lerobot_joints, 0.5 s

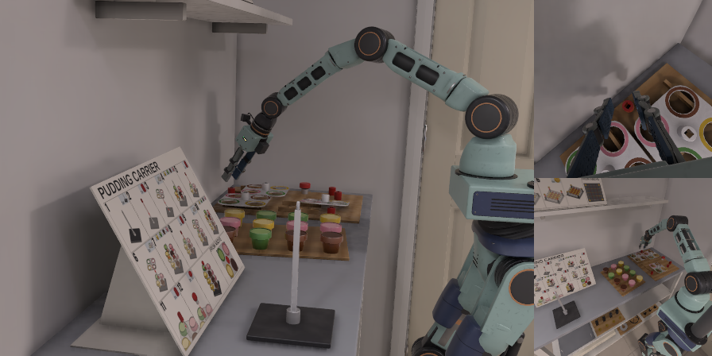R joints 26 58 5 69 -20 20 22, 739 -325 83, 49 -28 -83, -50 -87 -1, 38. Torso joints 407. Base. Camera 378 1590 474, 13 -97 -20, -99 -14 3
{"j1.pos": 26.1, "j2.pos": 57.6, "j3.pos": 4.8, "j4.pos": 69.4, "j5.pos": -19.7, "j6.pos": 19.8, "j7.pos": 22.0, "grip.pos": 28, "t1.pos": 407.0, "forward.pos": 0.0, "left.pos": 0.0, "turn_left.pos": 0.0}

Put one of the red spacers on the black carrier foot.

{"j1.pos": 26.0, "j2.pos": 61.0, "j3.pos": 3.8, "j4.pos": 68.5, "j5.pos": -19.8, "j6.pos": 17.0, "j7.pos": 22.3, "grip.pos": 28, "t1.pos": 407.1, "forward.pos": -0.1, "left.pos": 0.0, "turn_left.pos": 0.0}
